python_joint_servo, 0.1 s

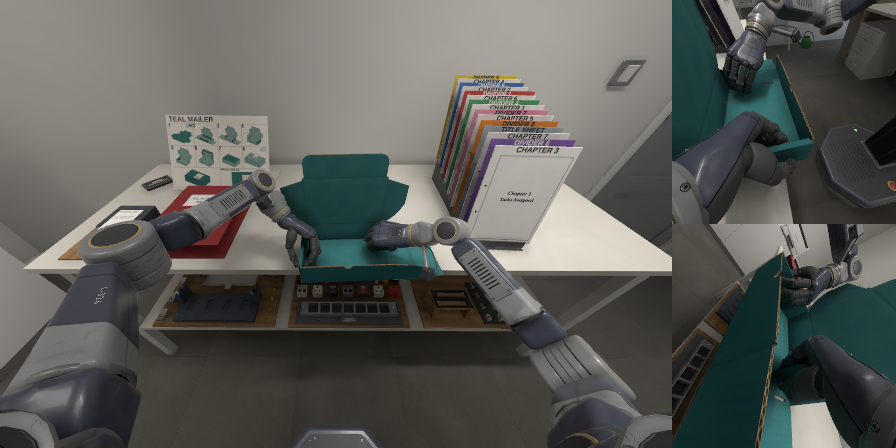R joints 46 55 -68 82 83 -56 -70, 590 -121 817, 46 14 -88, 14 96 23, 0, tips 13 44 123, 20 58 125, 4 55 124, -12 54 121, -28 54 109. L joints 21 84 -94 42 131 -92 -50, 513 95 841, -54 2 -84, -13 99 10, 13, tips 16 -32 124, 21 -59 124, 4 -62 123, -12 -65 120, -27 -64 109. Torso joints 460. Base. Head 0 41. Camera 115 0 1330, 75 0 -66, 0 -100 0
right.servo_j([0.807, 0.953, -1.191, 1.431, 1.453, -0.979, -1.220])
right.gripper.move(0.000)
right.move_thumb(0.013, 0.044, 0.123)
right.move_index(0.020, 0.058, 0.125)
right.move_middle(0.004, 0.055, 0.124)
right.move_ring(-0.012, 0.054, 0.121)
right.move_little(-0.028, 0.054, 0.109)
left.servo_j([0.363, 1.474, -1.633, 0.738, 2.284, -1.601, -0.876])
left.gripper.move(0.013)
left.move_thumb(0.016, -0.032, 0.124)
left.move_index(0.021, -0.059, 0.124)
left.move_middle(0.004, -0.062, 0.123)
left.move_ring(-0.012, -0.065, 0.120)
left.move_little(-0.027, -0.064, 0.109)
torso.move(0.460)
base.move(0.000, 0.000, 0.000)
head.move(0.004, 0.718)

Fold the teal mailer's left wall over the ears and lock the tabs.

right.servo_j([0.799, 0.930, -1.208, 1.397, 1.444, -0.974, -1.249])
right.move_thumb(0.017, 0.061, 0.115)
right.move_index(0.020, 0.045, 0.120)
right.move_middle(0.004, 0.051, 0.122)
right.move_ring(-0.012, 0.053, 0.120)
right.move_little(-0.027, 0.053, 0.108)
left.servo_j([0.415, 1.503, -1.617, 0.839, 2.262, -1.541, -0.851])
left.gripper.move(0.042)
left.move_thumb(0.015, -0.015, 0.124)
left.move_index(0.021, -0.079, 0.125)
left.move_middle(0.004, -0.078, 0.125)
left.move_ring(-0.012, -0.078, 0.121)
left.move_little(-0.027, -0.082, 0.109)
torso.move(0.459)
